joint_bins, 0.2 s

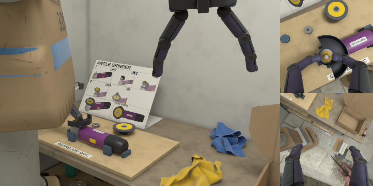R joints 114 42 -74 143 -84 17 -135, 306 -178 1235, 27 24 -93, 87 -48 13, 126, tips 0 -74 146, 0 74 147. L joints -39 31 38 99 -49 -30 141, 208 563 877, 44 11 -89, 24 -97 0, 24, tips 0 21 130, 0 -19 130. Torso joints 667. Base. Camera 53 -583 1316, 33 91 -27, 94 -33 4

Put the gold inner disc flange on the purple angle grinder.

128 128 128 128 128 128 128 255 128 128 128 128 128 128 127 128 130 130 126 128 130 55 128 128 128 128 128 128 128 128 128 128
